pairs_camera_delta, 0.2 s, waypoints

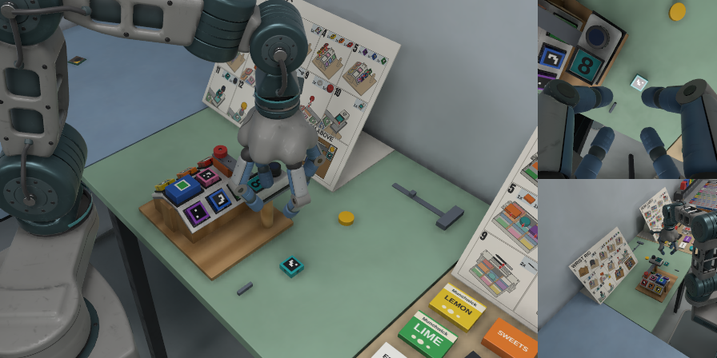R 14 21 843, 2 74 67, 47 59 -66, 52, tips 0 -35 158, 35 0 157, 0 36 157, -36 0 158. Base. Camera 747, -1 -74 -67

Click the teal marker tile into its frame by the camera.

position x=+18 y=+51 z=+32 rotation rx=-0.8 ry=-29.0 rz=-26.1 grip=+1 thumb thumb_x=+0 thumb_y=-1 thumb_z=-1 index index_x=+1 index_y=+0 index_z=+0 middle middle_x=+0 middle_y=+0 middle_z=+0 ring ring_x=+0 ring_y=+0 ring_z=+0 | base forward=+0 left=+0 turn_left=+0.0
